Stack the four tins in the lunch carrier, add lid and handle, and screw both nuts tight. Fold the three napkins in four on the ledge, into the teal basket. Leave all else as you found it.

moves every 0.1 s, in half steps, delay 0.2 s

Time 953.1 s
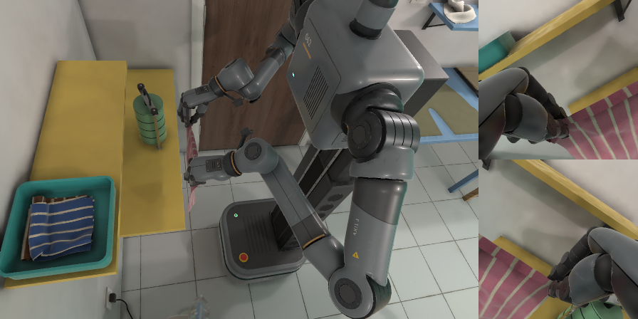C555 R482678409479596482404476482000t515541624i524552625m506550625r486543556e566648496 L492677359474596513596524518000t516460625i524449625m506453625r486458556e575637280

hold
R500506500e502506502 L500506500e496502498
R500518500e502516502 L500518500e496514498
R500530500e502530502 L500530500e498528498
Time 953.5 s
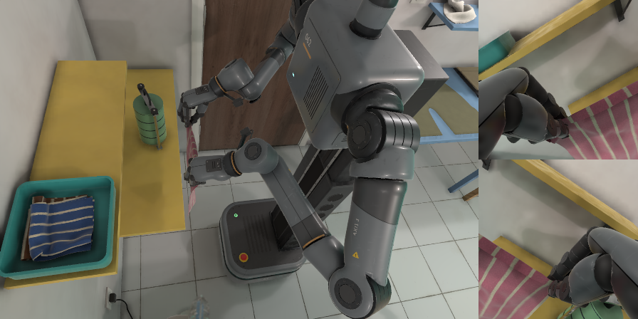C555 R482678409479596482404476482000t515541624i524552625m506550625r486543556e566649496 L492678359474596513596524518000t516460625i524449625m506453625r486458556e575637280

R500540500e502538500 L500540500e500538500
R500550500e504542500 L500548500e502544500
R500550500e504542500 L500550500e504544502
R502544500e502540500 L500546500e502542500
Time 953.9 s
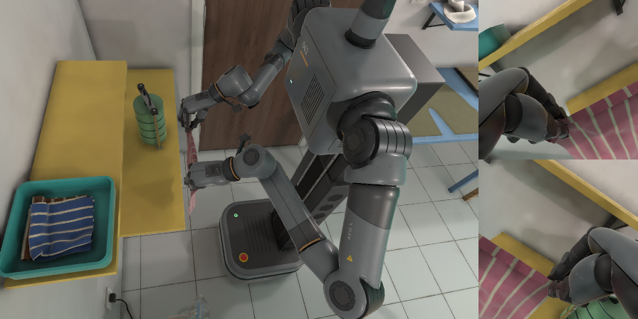C555 R482687409479596482404476482000t515541624i524552625m506550625r486543556e566656496 L492686359474596513596524518000t516460625i524449625m506453625r486458556e575645280

R502542500e502540500 L500542500e500540500
R500538500e500540500 L500536500e500540500
R500538500e500540500 L500538500e500540500
R500538500e500540502 L500538500e500540498
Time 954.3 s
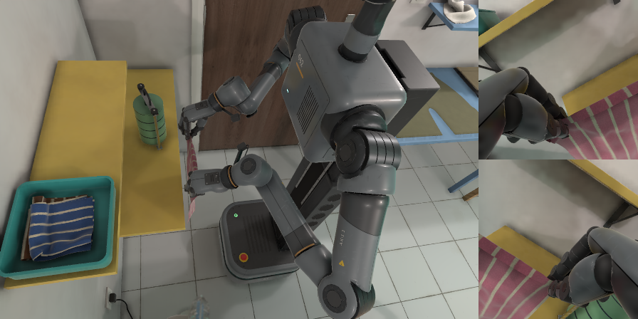C555 R483696409479596482404476482000t515541624i524552625m506550625r486543556e567665496 L492696359474596513596524518000t516460625i524449625m506453625r486458556e575654280

R500542500e500540502 L500540500e500540498
R500538500e500540502 L500538500e500538498
R500538500e500540500 L500540500e500540500
R500540500e500540500 L500540500e500540500
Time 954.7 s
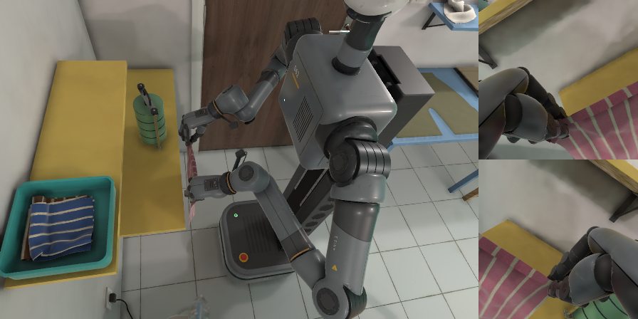C555 R482705409479596482404476482000t515541624i524552625m506550625r486543556e567674496 L492704359474596513596524518000t516460625i524449625m506453625r486458556e575662280

R500540500e500540500 L500540500e500540500
R500538500e500540502 L500538500e500540500
R500538500e500540502 L500536500e500540498
R500542500e500542500 L500540500e500540500
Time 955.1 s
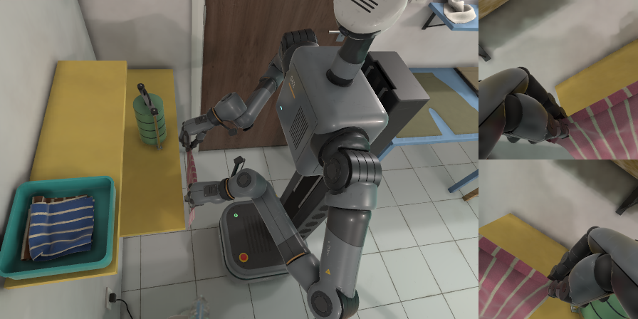C555 R482713409479596482404476482000t515541624i524552625m506550625r486543556e567682496 L492713359474596513596524518000t516460625i524449625m506453625r486458556e575671280

R500540500e500542500 L500540500e500540500
R500536500e500540502 L500536500e500538498
R500526500e496538504 L500526500e496536498
R500514500e496524502 L500516500e498522498
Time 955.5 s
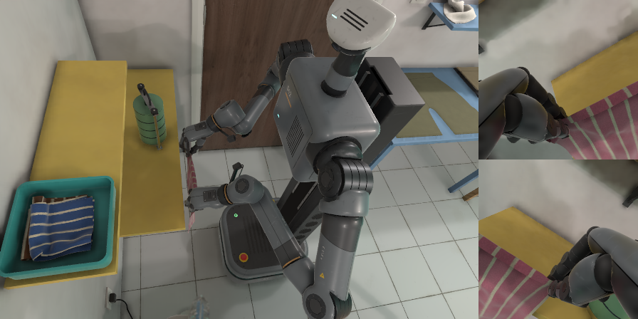C555 R482722409479596482404476482000t515541624i524552625m506550625r486543556e566691496 L492721359474596513596524518000t516460625i524449625m506453625r486458556e575680280

Re500510500 Le500508500
hold
hold
hold
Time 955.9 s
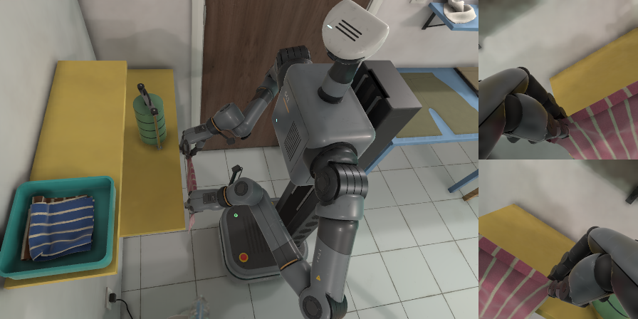C555 R482724409479596482404476482000t515541624i524552625m506550625r486543556e566694496 L492723359474596513595524518000t516460625i524449625m506453625r486458556e575683280

hold
L500500500
R494500499 L494500499
R482500498 L482500498
R470500497 L472500495
R466500495 L466498495
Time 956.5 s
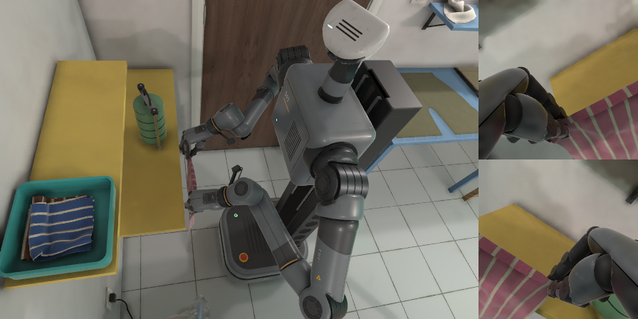C555 R482724409479596482404476482000t515541624i524552625m506550625r486543556e565695496 L491723359474596513596524518000t516460625i524449625m506453625r486458556e574683280

R466500495 L466498495
R468498495 L468500495
R468498497 L470498495
R468498497e470502497 L468498495e478496500
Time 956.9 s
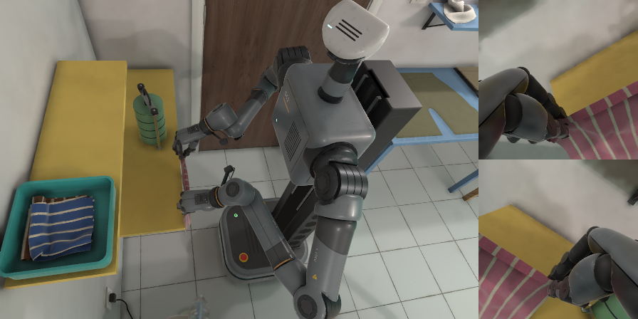C555 R475724408480596482404476482000t515541624i524552625m506550625r486543556e560696494 L485723358474596513596524518000t516460625i524449625m506453625r486458556e571683280

R468502497 L468500495e478496500
R470506495 L470506495e482500502
R470508495 L470510495e483502504
R470510495 L470510495
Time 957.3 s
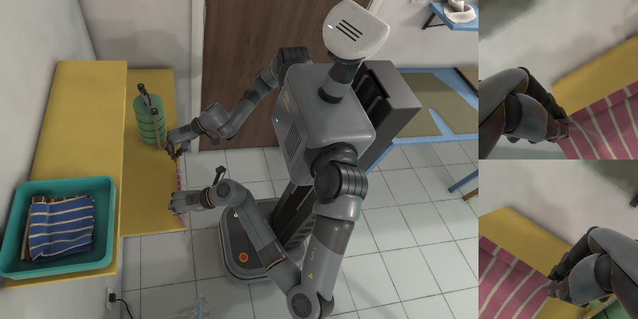C555 R468724407480596482404477482000t515541624i524552625m506550625r486543556e553698492 L477723356474596513596524518000t516460625i524449625m506453625r486458556e566683281

R470510495 L470510495502500498500
R470510495500500498500 L470510495
R470510495 L472510495
R470510495 L470510495
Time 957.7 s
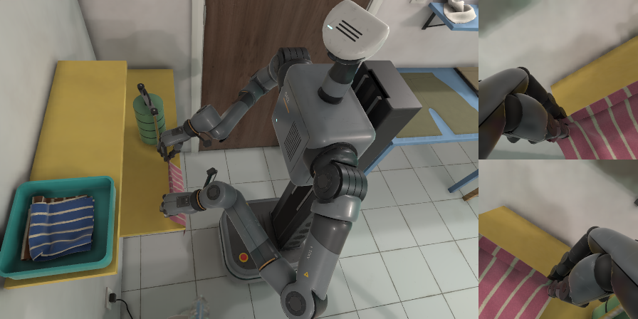C555 R462726406480596482404477482000t515541624i524552625m506550625r486543556e549698490 L471725355474596513596523518000t516460625i524449625m506453625r486458556e563683282

R472510495 L470510495500500498500
R472510495500500498500 L470510495
R470510495 L470508495
R470510495 L470510495
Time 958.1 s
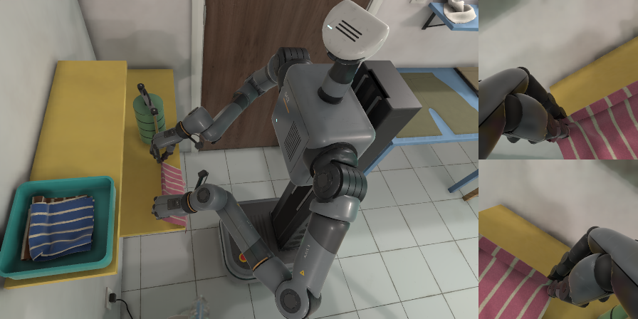C555 R456728405481596482404478482000t515541624i524552625m506550625r486543556e544699488 L465728354476596513596522518000t516460625i524449625m506453625r486458556e560684283

R470510495 L472510495500500498500
R470508495500500498500 L472510495e479494506
R470510495 L470510495
R470510497 L470510495
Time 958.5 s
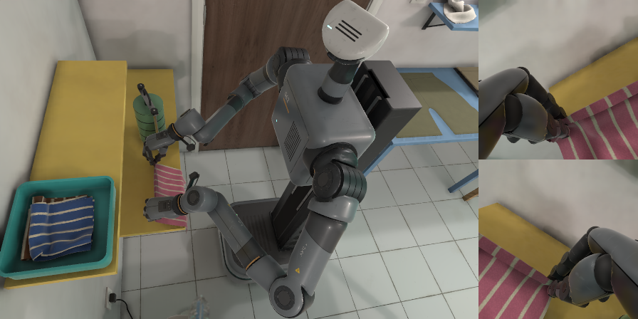C555 R449731404482597483404479482000t515541624i524552625m506550625r486543556e538700484 L458730353477596513596521518000t516460625i524449625m506453625r486458556e555684285

R470512495 L470512495500500498500
R470510495500500498500e475496489 L470510495
R470512495e473496491 L468510495
R470510495e477496490 L470512495502500498500
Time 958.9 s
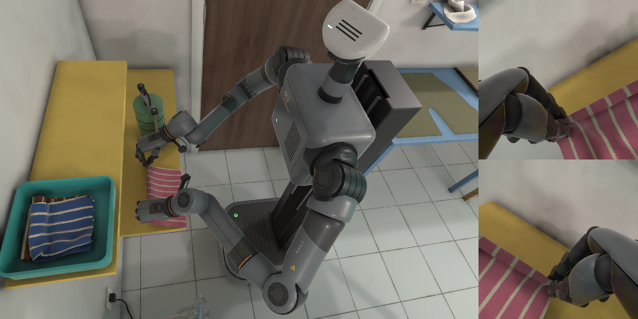C555 R442733402483597483404480482000t515541624i524552625m506550625r486543556e534699481 L452733352478597513596520518000t516460625i524449625m506453625r486458556e551684287

R468510495 L470512495
R468510495500500498500 L469510493
R470512495 L470510495500500498500
R470510495 L468510495
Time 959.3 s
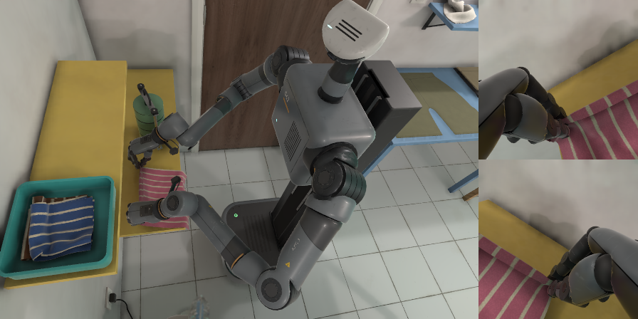C555 R436736401484597483404481482000t515541624i524552625m506550625r486543556e529698479 L445735351479597514597519518000t516460625i524450625m506453625r486458556e547684290

R470510497 L470510495
R468510497500502498500 L470512495500500498500
R470510495 L470510495
R474508495500500498500 L474508495500500498500
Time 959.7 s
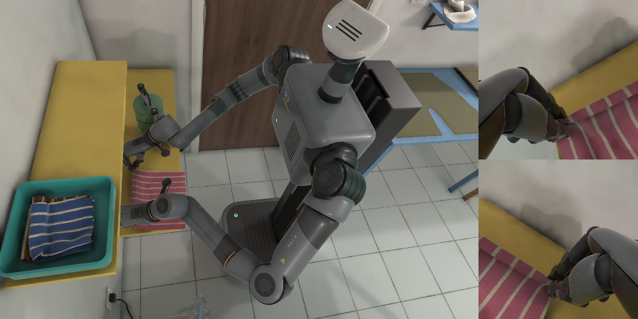C555 R429738400485597483403482482000t515541624i524552625m506550625r486543556e524698475 L438738349480597514597518518000t516460625i524450625m506453625r486458556e543684293

R476508496 L478506496500500498500e481492506
R476506496500500498500 L478506496500500498500
R478506498500500496500 L478508496500500496500
R476506496 L476508496
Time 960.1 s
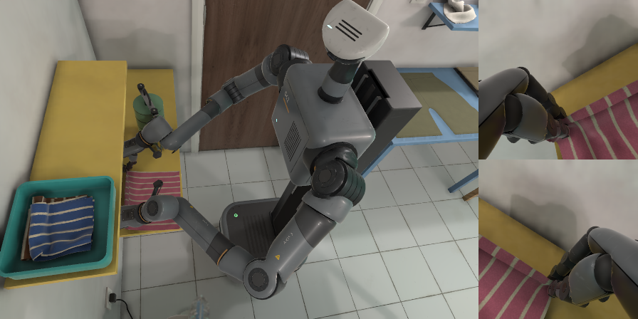C555 R424740399487598483403484482000t515541624i524552625m506550625r486543556e520697471 L433739348481597514597516518000t516460625i524450625m506453625r486458556e539683295

R480506496500500498500 L480506496
hold
L500500500502500500500
L502498500
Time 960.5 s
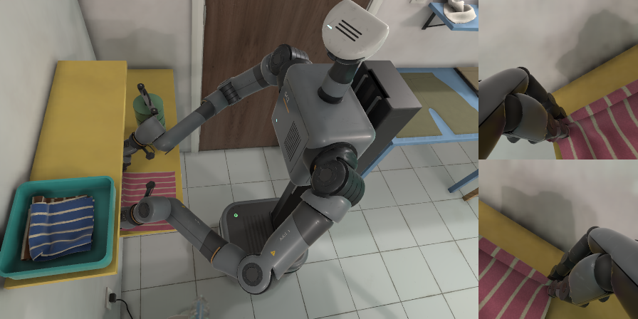C555 R419742398489598483403486482000t515541624i524552625m506550625r486543556e517696469 L429741347483598514597514518000t516460625i524450625m506453625r486458556e536682297

hold
hold
R506490503500500504500 L506490501498500502500
R514478501499500506500 L514478501497500506500
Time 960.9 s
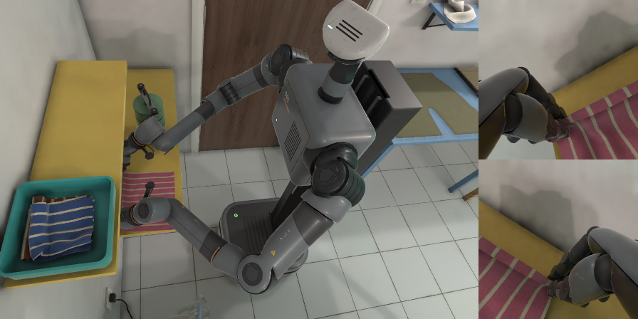C555 R419741398489598483403486482000t515541624i524552625m506550625r486543556e517696469 L429741347483597515597514518000t516460625i524450625m506453625r486458556e536683296

R520472502499500508500 L520472502499500508500
R520472502499500508500 L520472502499500508500
R518474502499500508500 L518474502499500508500
R516474502499500508500 L516474502499500508500
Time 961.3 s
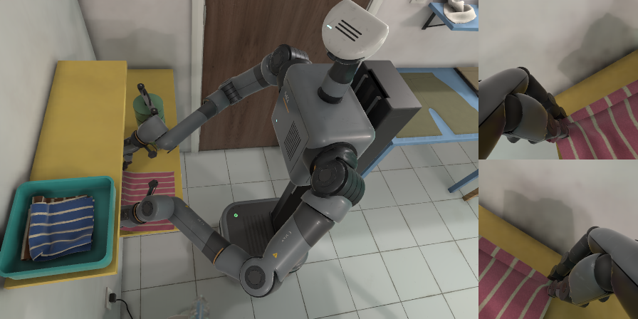C555 R422737399484597483403481482000t515541624i524551625m506550625r486543556e521697472 L432736348479597514597519518000t516460625i524450625m506453625r486458556e540683294

R518476502499500508500e514500518 L516474502499500508500
R520476502497500508500 L520476502499500508500
R526482503497500510500 L524480502497500510500e519500486
R530490503499500510500 L530488503497500512500e525504486
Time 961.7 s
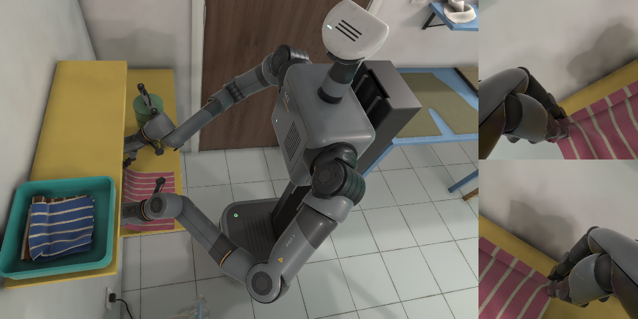C555 R425732399479596482405476482000t515541624i524551625m506550625r486543556e523697475 L434732348474596513596524517000t516460625i524450625m506453625r486458556e543683292

R532492503499500512500 L532492503499500512500
R534492503499500514500 L534494501499500512500
R534494503497500512500 L534494503499500514500
R532494503497500512500 L532494503497500514500
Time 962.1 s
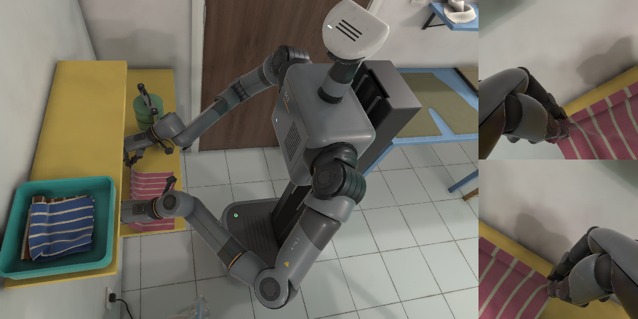C555 R431729400472594481407468483000t515541624i524551625m506550625r486543556e529699478 L440728349466593511593532517000t516460625i524450625m506453625r486458556e548684289

R532494503497498512500 L532494503497500512500
R532494503499500512500 L532494503499500512500
R530500503499500512500 L530502503499500510500e527508495
R528510503499500510500 L526510503499500508500e522508498
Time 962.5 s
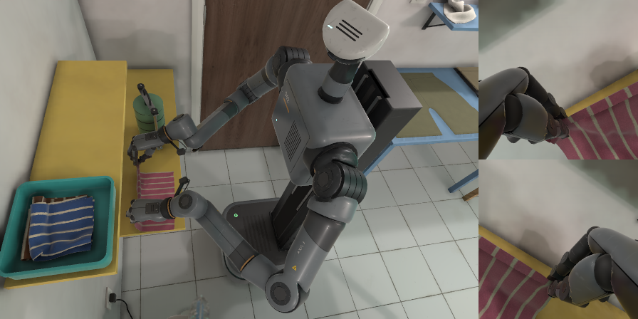C555 R438727400463591479410460483000t515540624i524551625m506550625r486543556e539702480 L447726350457590510590541516000t516460625i524450625m506453625r486458556e556687288

R526514503497500508500 L526514503499500508500e524510500
R526514503497500506500 L526514505499500508500e526510503
R526514505499500506500 L526514505497500508500e524510502
R526512505499500508500 L526512503499500508500e524508502
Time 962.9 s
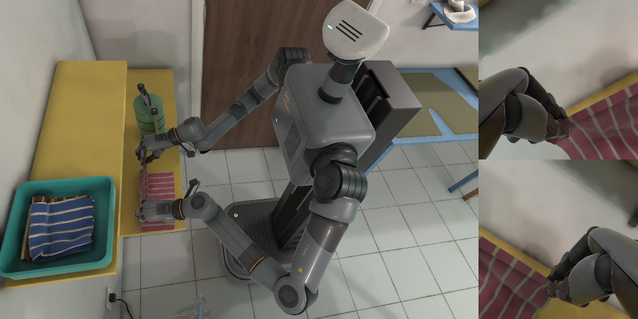C555 R444728401456587478413453484000t515540624i524551625m506550625r486543556e547704480 L453728350451587509587547516000t516460625i524450625m506453625r486458556e561689287

R526514503497500508500 L526512503499500508500
R526514503497500508500 L526512503499500506500
R526514505499500508500 L524514502499500506500
R524514504499500506500 L524514502499500508500
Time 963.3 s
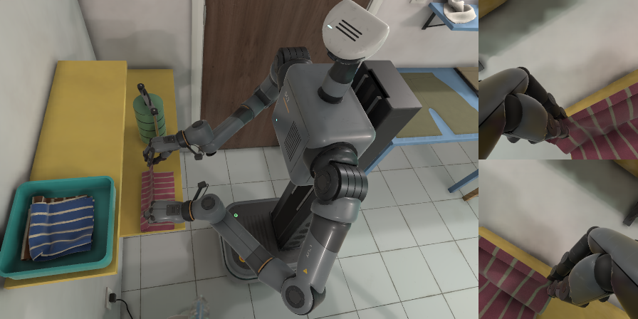C555 R449731402452585477416448485000t515540624i524551625m506550624r486543556e556706479 L458730351446584508584552515000t516460625i524450625m506453625r486458556e567691288

R522516502500500504500e528500497 L522516502
R518520502 L518520502
R516522502500500502500 L516522502500500502500
R514520501 L516522502
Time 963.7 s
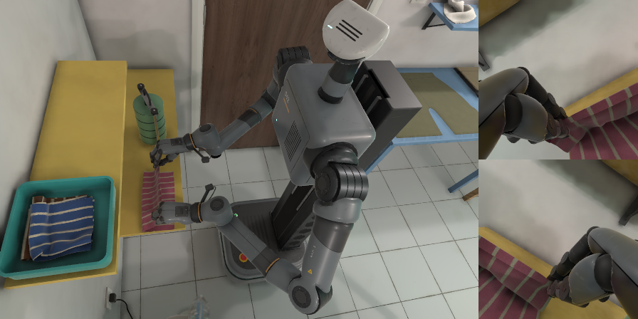C555 R454734403448582477418444485000t515540624i524551625m506550624r486543556e564706478 L463733352443582507582556515000t516460625i524450625m506453625r486458556e572692288

R516522502 L516522502
R516522502 L516522502
R516522502498498502500 L516522502500500502500
R514520501 L514520501
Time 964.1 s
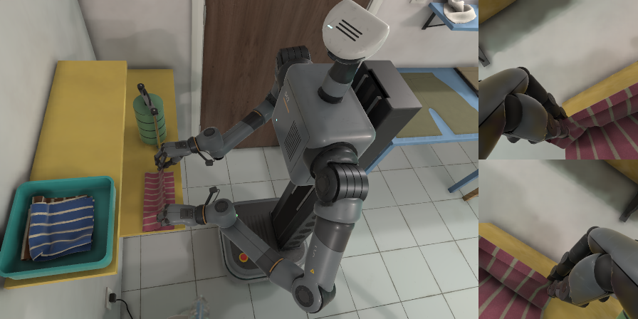C555 R458739403447582477419444485000t515540624i524551625m506550624r486543556e570707475 L467739353442581507581557515000t516460625i524450625m506453625r486458556e575694290

R510512501 L510514501
R504504500 Le496496496
hold
hold
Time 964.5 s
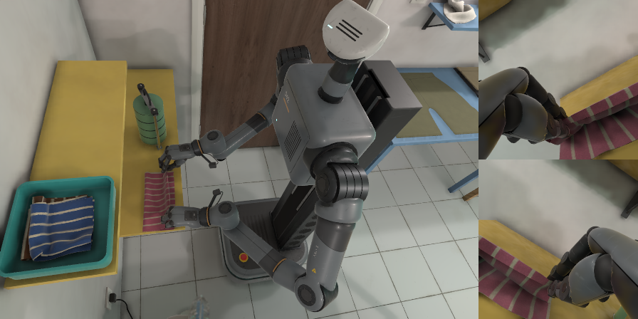C555 R460742403447581476419443485000t515540624i524551625m506550624r486543556e573707474 L470742353441581507581557515000t516460625i524450625m506453625r486458556e576694290

hold
R504504500 L502504500
R508508501 L504508500
R510512501 L506510501
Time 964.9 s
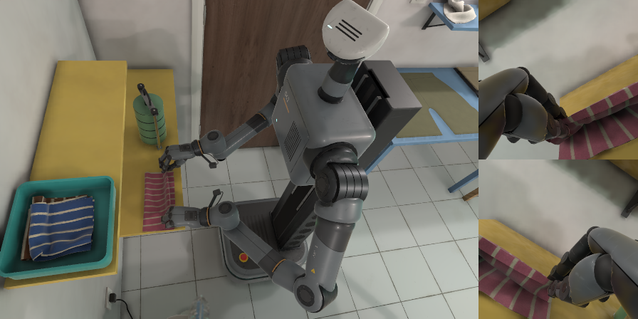C555 R460742403447581475419443485000t515540624i524551625m506550624r486543556e574707474 L470742353441581507581557515000t516460625i524450625m506453625r486458556e576694290

R510510501 L506510501
R512510501 L506512501
R512510501 L504510500
L502506500
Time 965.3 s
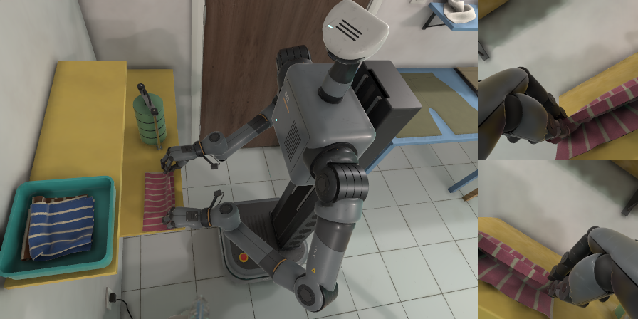C555 R463745404447581476419443485000t515540624i524551625m506550624r486543556e577707472 L471744353441581507581557515000t516460625i524450625m506453625r486458556e576694290

hold
hold
hold
R502498502t505528487i499485493m500489493r500500501 L502496500t505469486i499514494m500510493r500500501
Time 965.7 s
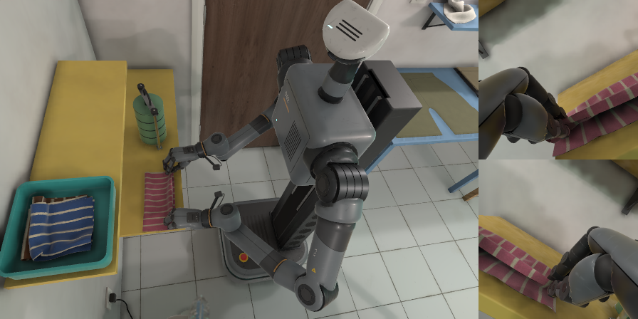C555 R464746404447581475419443485000t515540624i524551625m506550624r486543556e577707472 L471745353441581507581557515000t516460625i524450625m506453625r486458556e577695290

R504496502t503509495i500499498m500503498r500498504 L504494500t502488495i500499499m500495498r500501504
R506494501502500498500t501487499i502516500m500514500r500496507 L508494501500500498500t501511499i502483500m500481500r500503507
R510492501502500496500t501479500i502521500m500519500r500499506 L510494501500500496500t501517500i502479500m500477501r500501506
R512492503500500496500t501477501i502520500m500519501r500500506 L512494501500500496500t501524499i502480499m500478500r500500506
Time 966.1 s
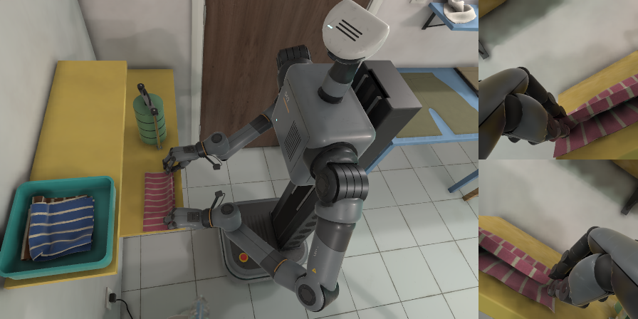C555 R464745404447582476419443485000t516540622i524555625m506554623r487541560e578706473 L472745353442581507581557515000t516459624i524445625m506446624r487459560e577694290

R516494506500502496500t500488501i501510500r500500504 L514492501500500496500t500514499i501489499m500489500r500500504
R520492506500500496500 L520492502500500496500t500506499i500497500
R522490504500500496500 L524490502501500494500
R522492504501500494500t500501500 L520490502m500501500
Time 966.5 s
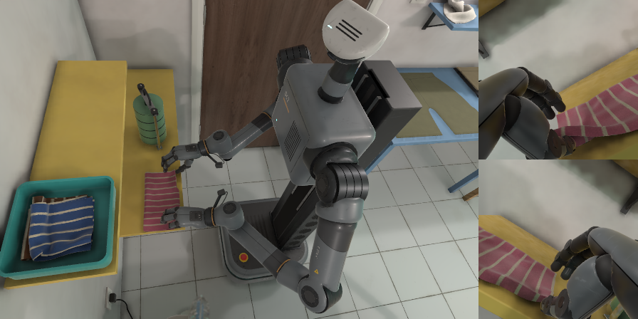C555 R468743405450583477417446485037t517519624i526574625m506573624r487540566e579705476 L475743354444583508583554515037t517480623i526426624m506426624r487460566e579693289

R518492506 L516492502500500496500
R516492506502500496500 L516494502501500494500
R516492504501500494500 L516490502501500494500
R518486506496498496500 L514482503501500494500
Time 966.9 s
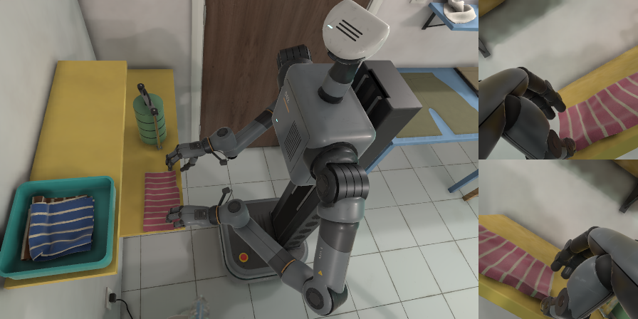C555 R472742406453585477416449484037t517520624i526574625m506573624r487540566e581703479 L479741354448585508585551516037t517480623i526427625m506427624r487460566e582692288

R517480510494496497500 L510476503501500490500
R517476510492496499500 L510474503501500488500e493488487
R515476510492496499500 L508474503501500488500
R513478509492494499500 L504474504501504488500
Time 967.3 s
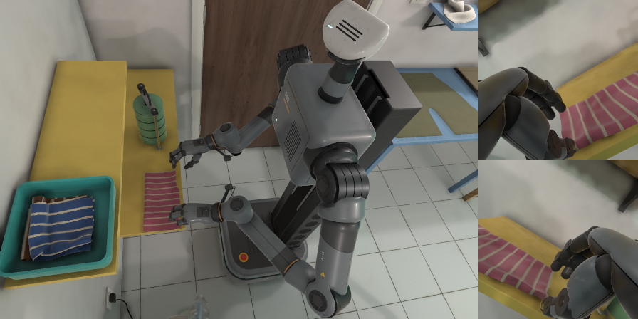C555 R476738408455585473415450484037t517520624i526574625m506573624r487540566e583700483 L482737355453588509588545516037t517480623i526427625m506427624r487460566e582690286

R509478509490494499500 L499472506499508488500
R509480509488494497500 L495472506499512490500
R509480509488494497500 L495472506499512490500
R507480509490494499500 L495474506497512490500
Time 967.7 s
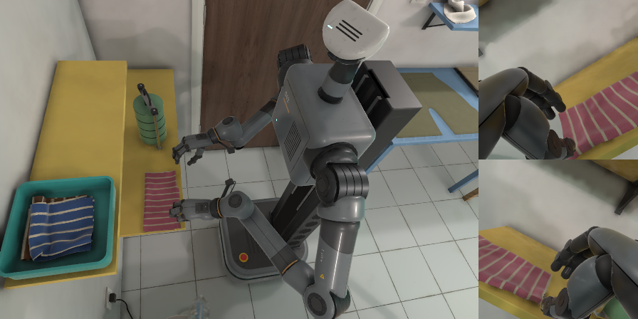C555 R478733409458584465415450484037t517520624i526574625m506573624r487540566e585696488 L482731356461592511592537511037t517480623i526427625m506427624r487460566e579687283

R507480509490494499500 L497474506497510490500
R505488507 L498484504499506494500
L500494502
hold
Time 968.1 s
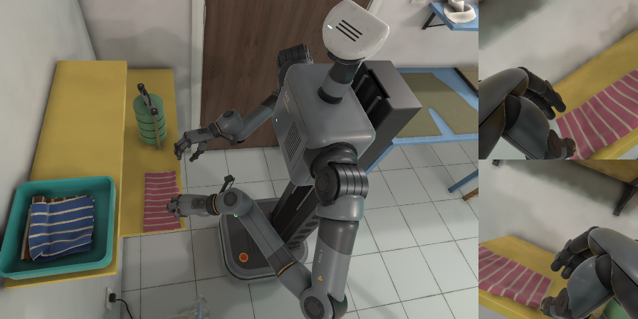C555 R480729411460582458415450484037t517520624i526574625m506573624r487540566e586693492 L482727357468594512595531504037t517480623i526427625m506427624r487460566e575683280

hold
hold
Le519518514
Le543542532
Le556554548
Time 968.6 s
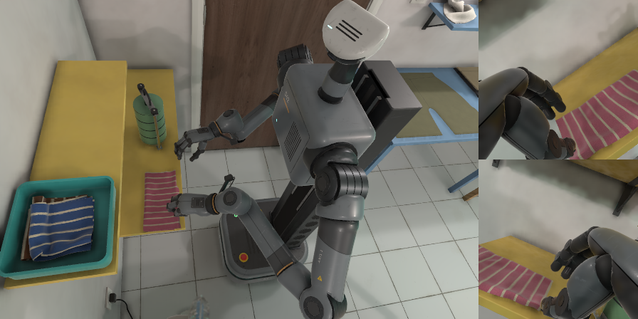C555 R480729411460582458415450484037t517520624i526574625m506573624r487540566e586693491 L482726357468594512595531504037t517480623i526427625m506427624r487460566e576684281

L502500498500500500500e557554556
Le556552562
L500502498e553550570
Le551546575
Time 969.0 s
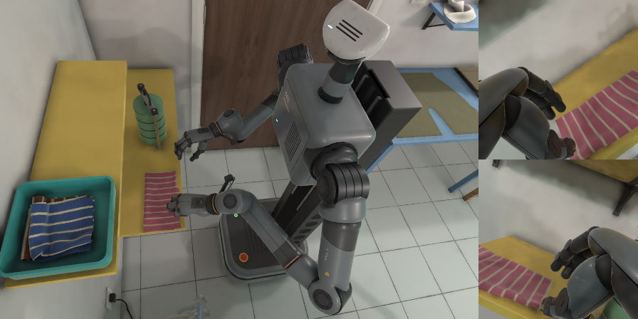C555 R480729411460582458415450484037t517520624i526574625m506573624r487540566e586693492 L482726357469594513595531504037t517480623i526427625m506427624r487460566e588696292

Le541534568
hold
Le507506515
hold
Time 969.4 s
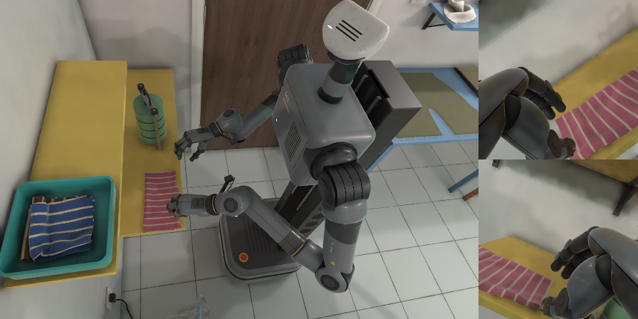C555 R480729411460582458415450484037t517520624i526574625m506573624r487540566e586693492 L482726357468594513595531504037t517480623i526427625m506427624r487460566e596703305

hold
hold
R502500500498498504500t500495500i500505500m500505500 L493502505496512496500t500506500i501494499m500494500
R502502500495496506500t500489500i501510500m500511500 L485504511495524493500t500511500i501488500m500488500
